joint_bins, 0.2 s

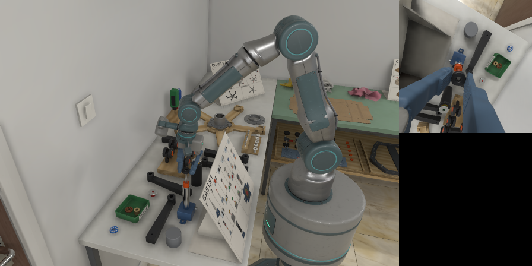R joints 1 16 118 -2 39 99, 507 -14 232, 12 -2 -99, 98 -16 12, 28. Torso joints 164. Base. Camera 446 853 908, 0 -86 -52, -100 -1 1

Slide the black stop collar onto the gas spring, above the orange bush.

128 128 128 128 127 128 61 128 128 128 128
